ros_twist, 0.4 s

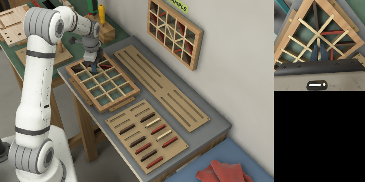R 367 439 30, 0 0 -100, 50 87 0, 7. Camera 196 -602 1049, 23 62 -75, 94 -34 0

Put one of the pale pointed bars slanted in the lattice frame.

twist: {linear: {x: -0.001, y: -0.002, z: -0.032}, angular: {x: 0.00, y: 0.00, z: 0.00}}
gripper: {position: 0.000}
